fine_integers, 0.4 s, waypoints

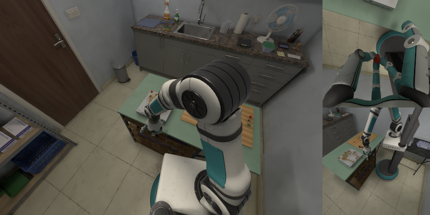R 339 313 950, 0 0 -100, -80 -60 0, 12, tips 0 -14 146, 89 -29 145, 9 12 146, -7 10 146, -89 -29 145. Base. Head 12 54. Camera 13 203 1699, 57 11 -81, 20 -98 0
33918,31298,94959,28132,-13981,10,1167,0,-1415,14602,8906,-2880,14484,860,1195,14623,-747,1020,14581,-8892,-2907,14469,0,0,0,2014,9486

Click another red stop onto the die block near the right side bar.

33906,31316,94969,28134,-13978,35,59,200,-34,13725,8897,-2876,14487,160,-304,13724,-547,520,14381,-8901,-2910,14461,3,85,-1668,2020,9488
